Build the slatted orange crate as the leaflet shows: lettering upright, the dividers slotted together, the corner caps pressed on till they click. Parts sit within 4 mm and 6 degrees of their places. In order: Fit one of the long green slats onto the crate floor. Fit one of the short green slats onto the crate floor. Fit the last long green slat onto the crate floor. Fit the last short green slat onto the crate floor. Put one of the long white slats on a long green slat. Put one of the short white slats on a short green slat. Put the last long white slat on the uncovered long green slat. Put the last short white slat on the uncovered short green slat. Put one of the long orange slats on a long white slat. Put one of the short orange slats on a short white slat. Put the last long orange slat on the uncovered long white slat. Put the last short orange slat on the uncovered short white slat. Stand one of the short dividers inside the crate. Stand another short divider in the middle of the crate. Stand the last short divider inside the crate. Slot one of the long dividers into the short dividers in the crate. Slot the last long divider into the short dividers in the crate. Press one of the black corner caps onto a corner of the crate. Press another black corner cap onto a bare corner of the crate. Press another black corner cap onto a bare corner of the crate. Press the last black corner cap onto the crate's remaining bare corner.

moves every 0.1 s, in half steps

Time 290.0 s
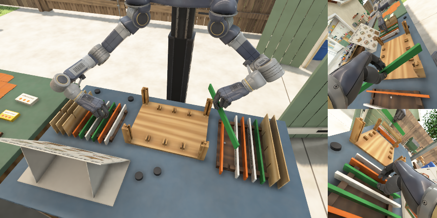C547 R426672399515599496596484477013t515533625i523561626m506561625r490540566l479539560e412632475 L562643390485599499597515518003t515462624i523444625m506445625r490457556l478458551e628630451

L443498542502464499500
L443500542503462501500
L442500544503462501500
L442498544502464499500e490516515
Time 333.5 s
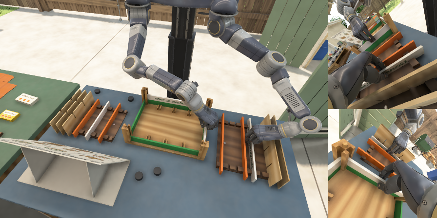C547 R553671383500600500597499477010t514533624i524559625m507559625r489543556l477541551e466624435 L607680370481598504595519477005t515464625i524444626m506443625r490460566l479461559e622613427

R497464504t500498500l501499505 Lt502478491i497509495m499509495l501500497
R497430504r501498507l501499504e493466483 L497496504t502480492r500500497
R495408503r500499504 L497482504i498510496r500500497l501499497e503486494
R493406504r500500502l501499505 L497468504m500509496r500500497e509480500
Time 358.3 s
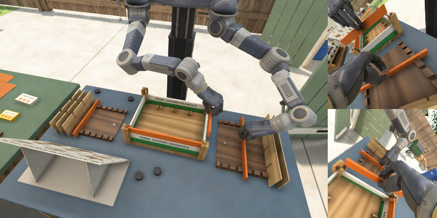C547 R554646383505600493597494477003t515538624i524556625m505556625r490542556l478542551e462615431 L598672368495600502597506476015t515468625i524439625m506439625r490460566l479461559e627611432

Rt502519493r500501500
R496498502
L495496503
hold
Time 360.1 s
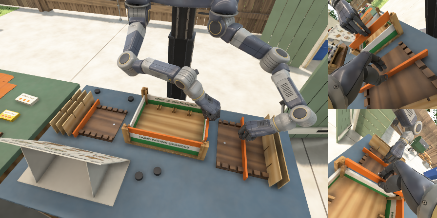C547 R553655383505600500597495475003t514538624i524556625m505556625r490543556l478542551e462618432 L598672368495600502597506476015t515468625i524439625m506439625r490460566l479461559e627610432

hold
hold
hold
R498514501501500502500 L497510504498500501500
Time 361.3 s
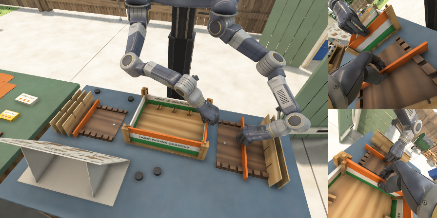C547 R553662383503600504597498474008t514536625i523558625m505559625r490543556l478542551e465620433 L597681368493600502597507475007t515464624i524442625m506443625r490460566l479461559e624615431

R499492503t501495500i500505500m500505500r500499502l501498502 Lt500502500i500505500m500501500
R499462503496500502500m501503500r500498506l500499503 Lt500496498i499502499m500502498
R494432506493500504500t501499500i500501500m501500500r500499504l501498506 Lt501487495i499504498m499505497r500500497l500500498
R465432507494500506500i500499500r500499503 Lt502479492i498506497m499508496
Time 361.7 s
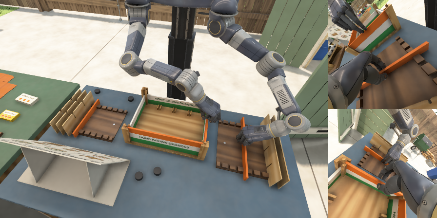C547 R552655383502600502597499474016t515531625i524563625m506563625r490541561l478540555e464617432 L597681368493600502597507475005t515464624i524444625m506444625r490460566l479460559e624615431

R433450511496500505500r500500502l500500503e444484498 L497494504i498507497r500500497l501500497
R407474513l500500502e424500511 L497482504i498508497m500509496r500500497
R395494515r500500502l500500502e422518523 L497464504r500500497l501499498
R393504516501500502500r500500502e426522531 L499446503l500500498
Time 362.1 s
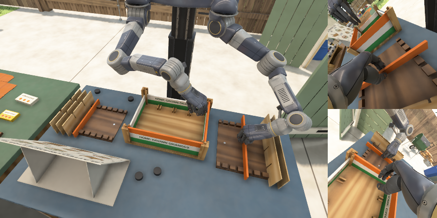C547 R534649385500600500597500474014t515532625i524561625m506562625r490541563l478540558e448617434 L597677368493600502597507475003t515462624i523444625m507444625r490460562l479460556e625614431

R396506517r500500502e429520533 L497432504r500500497l500500498
R396506517501498502500r500500502e432518538 L481420508e518466508
R393504516e438516542 L463414511r500499497l500499498e518466508
R392504514501500502500r500499501e442514544 L447412515e513468507
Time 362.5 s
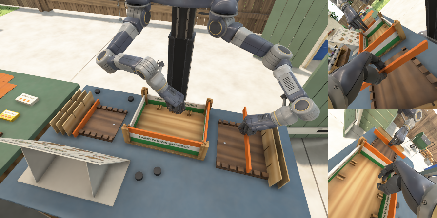C547 R511650389499600500597501475015t515532625i524561625m506562625r490541565l478540559e432622444 L594661369494600502597507475003t515462624i523444625m507444625r490460559l479460554e629607433

R394504513501500502500r500499501e447512544 L437416518500498500500e512472505
R395506515e451510544 L432426525500490500500r500499498l500499498e514480513
R395506515 L427438534501482502500e517488523
R395504515501500502500 L432462543501472502500e521498536
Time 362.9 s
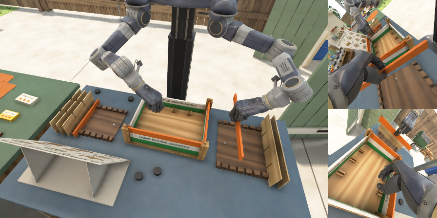C547 R487651392498600500597502475015t515532625i524561625m506562625r490540566l478540559e421625455 L579645374494600501598506482003t515462624i523444625m507444625r490459557l478459551e633602437

R395504515 L439484546501466502500r500499499e523506544
R393504516501500502500 L443496546501462502500
R394504513502498504500 L444498548501462502500
R394506513 L444498548501462502500
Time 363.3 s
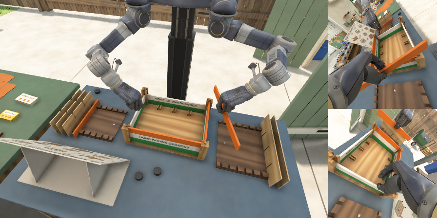C547 R464652395497600501597503475015t515532625i524561625m506562625r490540566l478540559e413626465 L566643384493600500599507510003t515462624i523444625m507444625r490458556l478458551e638603447

R395506515e474492536 L445500545501462502500e512492532
R395504515e473488535 L445498545501462502500
R394504513499500503500e477486528 L444498548503462501500
R395506515e481486524 L444498548503462501500
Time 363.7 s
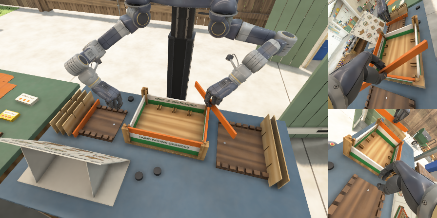C547 R441654398496600501597504476015t515532625i524561625m506562625r490540566l478540559e408624473 L554643394493600499592507538003t515462624i523444625m507444625r490458556l478458551e641600453

R395506515e483484518 L446498547501462502500
R397506514501500502500e483480511 L446500547501462502500
R401508514502500504500e485478506 L444500548501462502500e487484459
R416520513500500504500e490484503 L445498545501462502500e476506442
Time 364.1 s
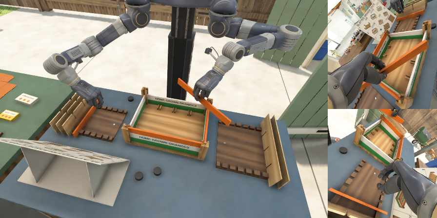C547 R418655402495600501597505476015t515532625i524561625m506562625r490540566l478540559e404621477 L542643405493600497578507562003t515462624i523444625m507444625r490458556l478458551e640593449

R438534511501500506500 L445498545501462502500e463520422
R456548507502500508500 L447498544503462501500
R470556507500500509500 L447498544503460501500
R477554508500500509500 L446498543501460502500
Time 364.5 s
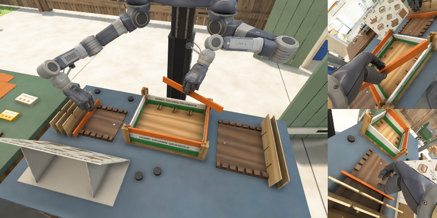C547 R407665404491600502597509476014t515532625i524561625m506562625r490540566l478540559e404621478 L530643414493600497557506582003t515462624i523444625m507444625r490458556l478458551e627598429

R480546506502500508500 L444498543501460502500
R489526506 L445498545501460502500
L447502546500464500500e325502414
R501498502 L462514536500472500500e364478448
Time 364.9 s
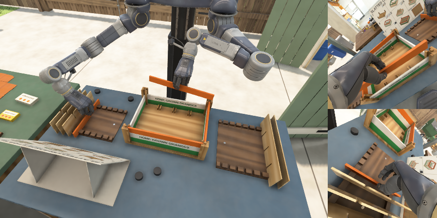C547 R403672404487599503596513476014t515532625i524561625m506562625r490540566l478540559e405623478 L518643424493600495532507595003t515462624i523444625m507444625r490458556l478458551e592602406

L478522523500482500500e417478476
L492516511e464486492
hold
L503500501
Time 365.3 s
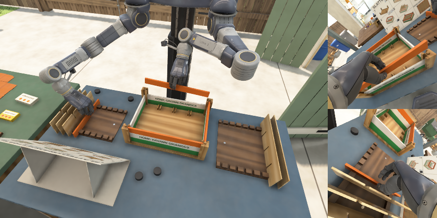C547 R403672404487599503596513476014t515532625i524561625m506562625r490540566l478540559e405623478 L515646427493600495524507597003t515462624i523444625m507444625r490458556l478458551e581599403

hold
hold
hold
R504498503
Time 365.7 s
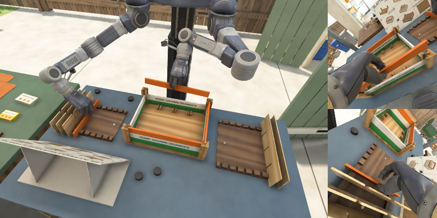C547 R403672404487599503596513476014t515532625i524561625m506562625r490540566l478540559e405623478 L514646427493600495524507597003t515462624i523444625m507444625r490458556l478458551e581599403

R505498502 L505500502500498500500t501483494m498510495r499499500
hold
hold
Lm500509496
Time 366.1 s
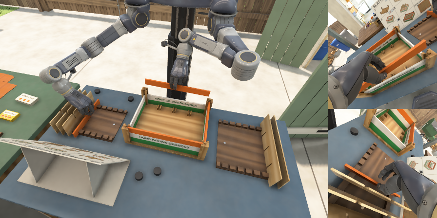C547 R404672404487599503596513476014t515532625i524561625m506562625r490540566l478540559e405623478 L515646427493600495523506597003t515462624i523444625m505444625r490457556l478458551e581599403

R503498501
L501502502499502498500
L500506500500508496500e504484500
L499514498500508496500e506478499
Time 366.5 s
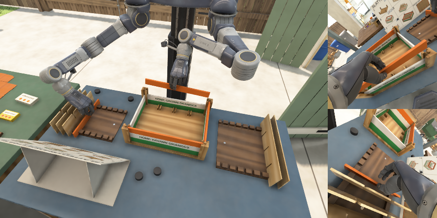C547 R404672404487599503596513476014t515532625i524561625m506562625r490540566l478540559e405623478 L515647427495600495526506596003t515462624i523444625m506444625r489457556l478458551e581598402

L500520500e501480497
L501524502500502500500e500492500
L501520502e503500501
L504516503e503502501
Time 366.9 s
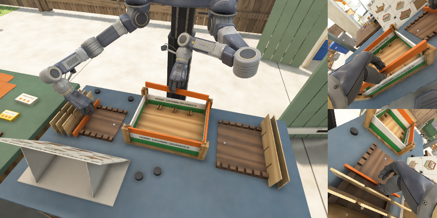C547 R404672404487599503596513476014t515532625i524561625m506562625r490540566l478540559e405623478 L514652426496600495528506596003t515462624i523444625m506444625r489457556l478458551e581596402

L505514502499500498500
L503514501500500496500
L499516503499500494500
L499512503499500494500
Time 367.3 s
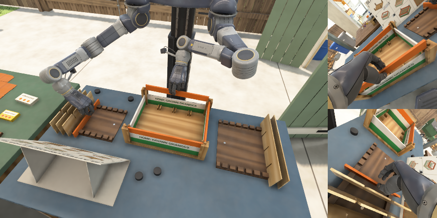C547 R404672404487599503596513476014t515532625i524561625m506562625r490540566l478540559e405623478 L515655426498600495528505596003t515462624i523444625m506444625r489457556l478458551e579597402

L501504502
hold
hold
R497508504 L501516502498500496500
